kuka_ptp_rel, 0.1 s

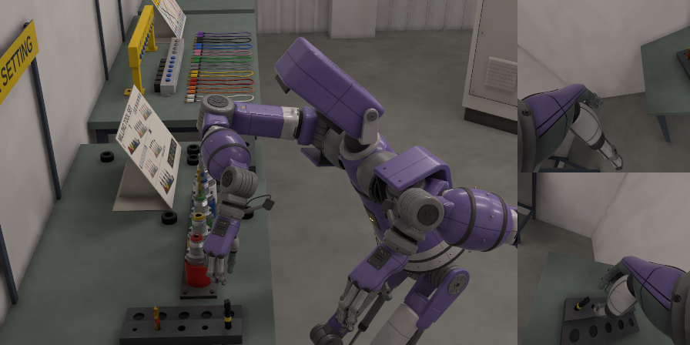R joints 132 25 -101 113 67 -58 61, 485 59 185, -1 0 -100, 80 60 0, 29, tips 15 25 125, 24 69 125, 6 69 126, -10 40 66. L joints 103 117 -47 128 98 -74 27, 335 429 322, 0 0 -100, -99 -17 0, 96, tips 15 12 123, 21 -106 124, 4 -106 125, -13 -107 122. Torso joints 384. Base. Camera 923 1281 1217, -34 -79 -50, -91 40 -1

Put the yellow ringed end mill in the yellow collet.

R: PTP_REL {A1 -1.32, A2 -0.59, A3 -0.49, A4 -0.52, A5 -1.79, A6 0.50, A7 0.37}
R: GRIP(28.8)
L: PTP_REL {A1 0.03, A2 0.05, A3 -0.08, A4 -0.04, A5 0.03, A6 0.05, A7 -0.09}
